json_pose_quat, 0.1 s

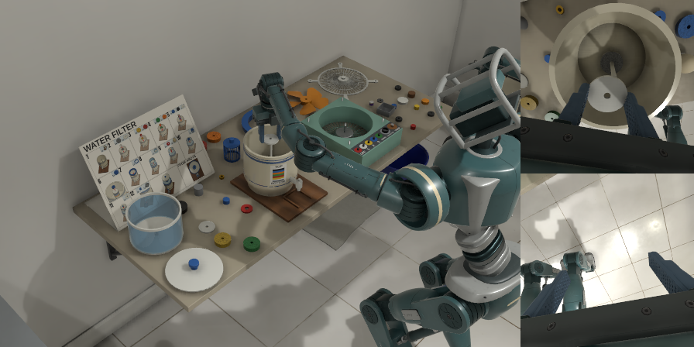R 339 -399 927, 0 0 -100, 0 -100 0, 110. L 612 300 937, 1 0 -100, -26 -97 0, 49. Base. Camera -846 1352 2297, 63 -44 -64, -57 -82 0
{"right": {"position": [0.339, -0.399, 0.927], "rotation": [0.000, -1.000, 0.000, 0.000], "gripper": 0.110}, "left": {"position": [0.612, 0.300, 0.937], "rotation": [0.001, 0.991, -0.132, 0.003], "gripper": 0.049}, "base": [0.000, 0.000, 0.000]}

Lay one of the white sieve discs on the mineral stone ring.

{"right": {"position": [0.339, -0.398, 0.927]}, "left": {"position": [0.624, 0.289, 0.932], "rotation": [0.000, 0.991, -0.132, 0.006], "gripper": 0.044}}
